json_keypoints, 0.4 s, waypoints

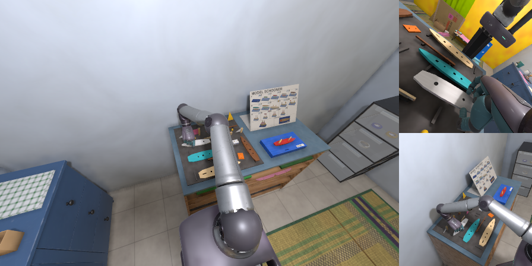R 607 21 58, -2 0 -100, -100 0 2, 21, tips 16 22 107, 17 71 108, 6 45 63, -10 43 56, -22 41 51. Base. Head -16 47. Camera 37 132 812, 64 -19 -74, -27 -96 0
{"arm": {"points": [609.7, 20.5, 177.8, 627.4, 21.1, 57.4, 586.7, 20.9, 58.3], "thumb": [16.5, 22.2, 107.1], "index": [16.9, 71.0, 108.2], "middle": [6.3, 44.7, 62.7], "ring": [-9.9, 43.1, 55.7], "little": [-21.7, 41.5, 51.2]}, "base": [0.0, 0.0, 0.000], "head": [-0.278, 0.826]}

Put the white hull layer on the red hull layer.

{"arm": {"points": [610.0, 21.1, 183.2, 620.0, 21.8, 62.9, 594.3, 21.7, 63.5], "thumb": [17.6, 36.9, 101.9], "index": [19.2, 56.4, 101.6], "middle": [6.3, 44.7, 62.6], "ring": [-10.0, 43.4, 55.5], "little": [-21.2, 41.0, 51.6]}}
